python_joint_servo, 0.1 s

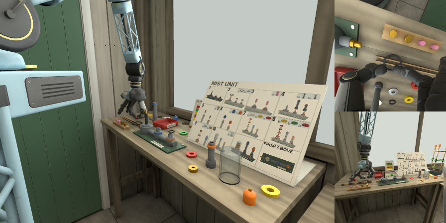R joints 5 47 4 108 -2 24 -66, 689 -5 48, 1 4 -100, 40 91 4, 14, tips 0 -20 157, 30 125 157, 0 17 160, -30 125 157. Torso joints 545. Camera -216 -460 312, 93 28 -23, 28 -96 -1
arm.servo_j([0.081, 0.826, 0.072, 1.891, -0.038, 0.416, -1.152])
arm.gripper.move(0.014)
arm.move_thumb(0.000, -0.020, 0.157)
arm.move_index(0.030, 0.125, 0.157)
arm.move_middle(0.000, 0.017, 0.160)
arm.move_ring(-0.030, 0.125, 0.157)
torso.move(0.545)

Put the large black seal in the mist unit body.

arm.servo_j([0.033, 0.829, 0.003, 1.889, -0.007, 0.424, -1.038])
